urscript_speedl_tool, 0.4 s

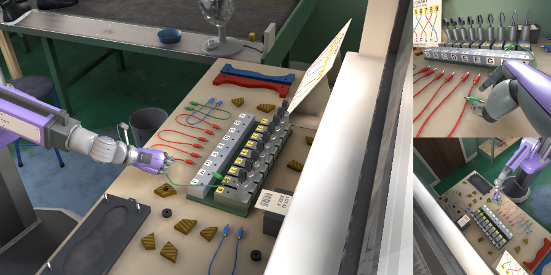R -174 931 1098, 32 71 63, 92 -7 -39, 9, tips 15 28 122, 15 67 123, 6 37 87, -9 32 79, -18 32 71. Base. Camera 962, -3 61 79, 100 4 0

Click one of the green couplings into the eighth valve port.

speedl(in_tool([-0.019, -0.005, 0.049, 0.00, 0.00, 0.00]), a=5)
rq_move(252)
set_thumb([0.001, 0.007, 0.000])
set_index([0.002, -0.007, -0.002])
set_middle([0.000, -0.001, -0.002])
set_ring([0.000, -0.001, -0.003])
set_little([0.000, -0.001, -0.001])
set_base([0.000, 0.000, 0.000])
